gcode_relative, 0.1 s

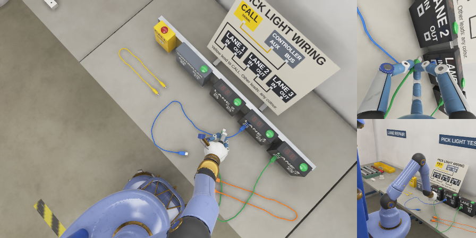R 594 53 84, 71 24 -66, 58 -73 37, 6, tips 0 -14 146, 3 2 140, -12 9 146. Base. Camera 390 88 1143, 11 13 -98, 72 -69 -1

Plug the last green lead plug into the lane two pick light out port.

G91 G1 X6.6 Y13.9 Z-3.3 A-0.1 B-0.2 C-3.6 S0.0
M100 (middle) 0.4 -1.2 -0.5
